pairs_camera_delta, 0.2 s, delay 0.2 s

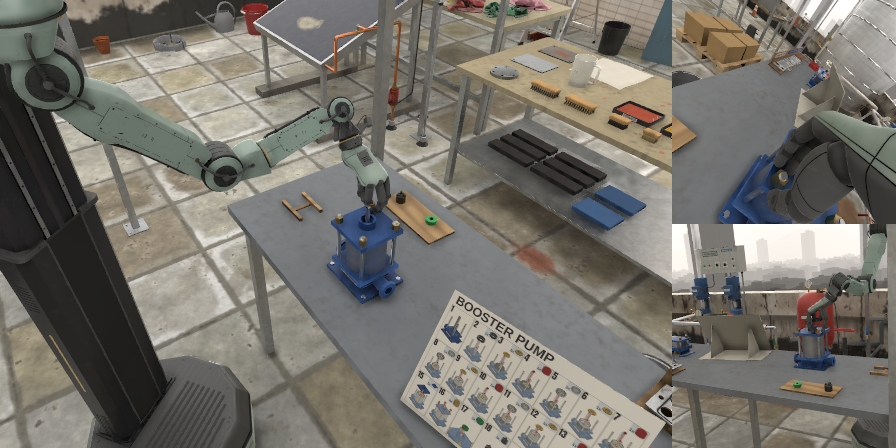R 97 -63 1357, 0 76 65, 62 51 -59, 30, tips 19 31 148, 31 81 150, 9 81 150, -13 48 79. Base. Camera 1049, 0 -76 -65

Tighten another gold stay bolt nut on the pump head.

position x=-1 y=+1 z=-1 rotation rx=+0.2 ry=-5.8 rz=-5.0 grip=-3 thumb thumb_x=+0 thumb_y=+3 thumb_z=+0 index index_x=+0 index_y=-3 index_z=+0 middle middle_x=+0 middle_y=-4 middle_z=+0 ring ring_x=+0 ring_y=+0 ring_z=+0
